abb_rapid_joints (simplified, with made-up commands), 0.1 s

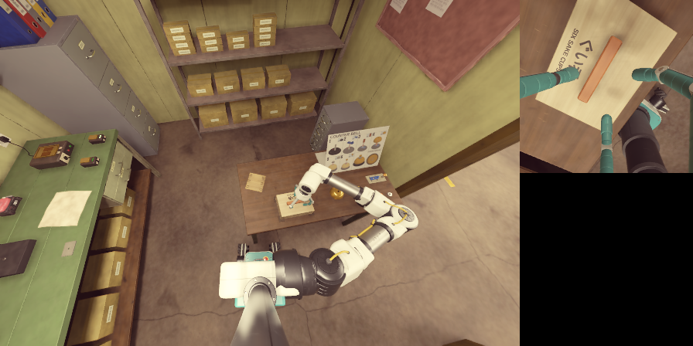R joints 65 67 -74 123 -103 88 46, 374 -239 949, 3 1 -100, -99 -15 -3, 72, tips 0 -45 199, 36 21 200, -36 21 199. Torso joints 434. Base. Camera 47 -12 1940, 47 -1 -88, -3 -100 0
MoveAbsJ [65.4,67.4,-74.1,123.3,-103.4,87.9,46.0], v10, fine, tool0;
g_MoveTo 72.3;
Set_thumb [0.0,-44.5,199.3];
Set_index [36.0,21.3,199.8];
Set_middle [-35.6,21.0,199.4];
Set_torso [433.5];
Set_base [0.0,0.0,0.0];

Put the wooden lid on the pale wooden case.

MoveAbsJ [66.3,70.2,-72.6,130.9,-101.0,90.3,50.6], v400, fine, tool0;
g_MoveTo 79.4;
Set_thumb [0.0,-47.1,199.3];
Set_index [39.8,23.2,199.6];
Set_middle [-39.2,22.7,199.5];
Set_base [0.1,-0.1,0.0];
